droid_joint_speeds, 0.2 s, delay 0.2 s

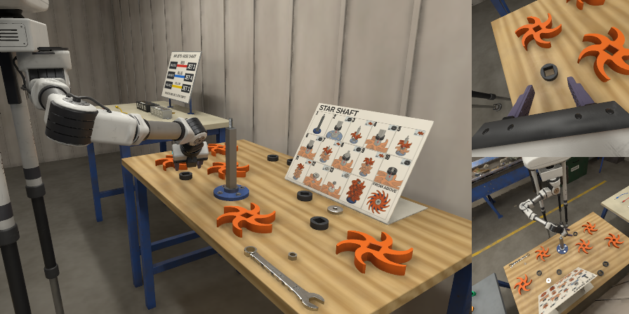R joints 79 84 -107 118 -60 52 -68, 632 23 67, 1 72 -69, 100 0 2, 66. Torso joints 630. Base. Camera 471 -1142 446, 26 92 -29, 96 -28 0

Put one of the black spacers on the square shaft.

[-0.19, -0.07, -0.15, -0.01, -0.19, -0.22, 0.16, 0.40, 0.000, 0.000, 0.000, 0.00]
